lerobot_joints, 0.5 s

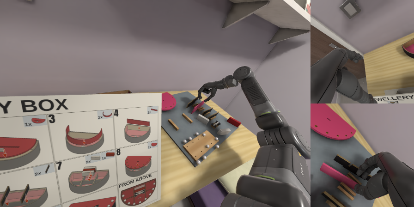R joints 144 93 -98 67 98 -84 -34, 438 -674 89, 0 0 -100, 99 15 0, 19, tips 15 29 125, 24 63 125, 6 64 126, -10 40 66, -21 40 59. L joints 150 17 -66 69 85 -115 51, 510 84 405, 0 0 -100, -100 0 0, 96, tips 15 12 123, 23 -106 124, 6 -106 125, -10 -40 67, -21 -39 60. Torso joints 95. Base. Head -38 22. Camera 230 -60 387, 57 -57 -59, -59 -78 20
{"right_j1.pos": 143.9, "right_j2.pos": 93.5, "right_j3.pos": -98.1, "right_j4.pos": 67.3, "right_j5.pos": 98.4, "right_j6.pos": -83.6, "right_j7.pos": -34.0, "right_grip.pos": 20, "right_thumb_x.pos": 14.6, "right_thumb_y.pos": 29.3, "right_thumb_z.pos": 124.6, "right_index_x.pos": 24.1, "right_index_y.pos": 63.4, "right_index_z.pos": 125.2, "right_middle_x.pos": 5.9, "right_middle_y.pos": 63.6, "right_middle_z.pos": 125.5, "right_ring_x.pos": -10.0, "right_ring_y.pos": 40.3, "right_ring_z.pos": 66.1, "right_little_x.pos": -21.0, "right_little_y.pos": 39.5, "right_little_z.pos": 59.2, "left_j1.pos": 150.2, "left_j2.pos": 17.3, "left_j3.pos": -66.1, "left_j4.pos": 68.8, "left_j5.pos": 85.1, "left_j6.pos": -115.3, "left_j7.pos": 51.4, "left_grip.pos": 100, "left_thumb_x.pos": 15.1, "left_thumb_y.pos": 12.3, "left_thumb_z.pos": 123.0, "left_index_x.pos": 23.2, "left_index_y.pos": -105.6, "left_index_z.pos": 124.3, "left_middle_x.pos": 5.9, "left_middle_y.pos": -106.2, "left_middle_z.pos": 125.3, "left_ring_x.pos": -9.7, "left_ring_y.pos": -39.8, "left_ring_z.pos": 66.5, "left_little_x.pos": -21.0, "left_little_y.pos": -39.0, "left_little_z.pos": 59.9, "t1.pos": 94.9, "forward.pos": 0.0, "left.pos": 0.0, "turn_left.pos": 0.0, "pan.pos": -38.4, "tilt.pos": 22.2}

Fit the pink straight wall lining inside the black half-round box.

{"right_j1.pos": 141.0, "right_j2.pos": 95.6, "right_j3.pos": -100.1, "right_j4.pos": 69.3, "right_j5.pos": 100.3, "right_j6.pos": -79.1, "right_j7.pos": -35.0, "right_grip.pos": 20, "right_thumb_x.pos": 14.7, "right_thumb_y.pos": 29.2, "right_thumb_z.pos": 124.7, "right_index_x.pos": 24.1, "right_index_y.pos": 63.3, "right_index_z.pos": 125.2, "right_middle_x.pos": 5.9, "right_middle_y.pos": 63.5, "right_middle_z.pos": 125.6, "right_ring_x.pos": -10.0, "right_ring_y.pos": 40.2, "right_ring_z.pos": 65.4, "right_little_x.pos": -20.7, "right_little_y.pos": 39.5, "right_little_z.pos": 59.4, "left_j1.pos": 150.2, "left_j2.pos": 17.4, "left_j3.pos": -66.1, "left_j4.pos": 68.8, "left_j5.pos": 85.1, "left_j6.pos": -115.3, "left_j7.pos": 51.4, "left_grip.pos": 100, "left_thumb_x.pos": 15.0, "left_thumb_y.pos": 12.0, "left_thumb_z.pos": 123.1, "left_index_x.pos": 22.6, "left_index_y.pos": -105.7, "left_index_z.pos": 124.2, "left_middle_x.pos": 5.5, "left_middle_y.pos": -106.2, "left_middle_z.pos": 125.3, "left_ring_x.pos": -9.8, "left_ring_y.pos": -39.8, "left_ring_z.pos": 66.3, "left_little_x.pos": -21.4, "left_little_y.pos": -39.2, "left_little_z.pos": 60.2, "t1.pos": 94.9, "forward.pos": 0.0, "left.pos": 0.0, "turn_left.pos": 0.0, "pan.pos": -38.4, "tilt.pos": 22.2}
